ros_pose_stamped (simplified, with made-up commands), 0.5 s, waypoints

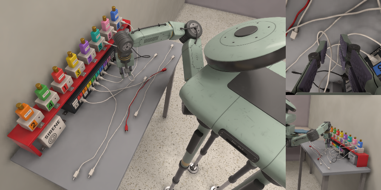R 606 105 89, 14 -9 -99, 52 85 0, 25. Base. Camera -11 538 894, 45 -40 -80, -67 -74 0
pose: {position: {x: 0.6062, y: 0.1047, z: 0.0893}, orientation: {x: 0.270, y: 0.959, z: -0.022, w: 0.079}}
gripper: {position: 0.0248}
base: {forward: 0.0000, left: 0.0000, turn_left: 0.000}

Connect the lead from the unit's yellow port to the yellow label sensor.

pose: {position: {x: 0.5666, y: -0.0091, z: 0.0896}, orientation: {x: 0.545, y: 0.835, z: -0.045, w: 0.067}}
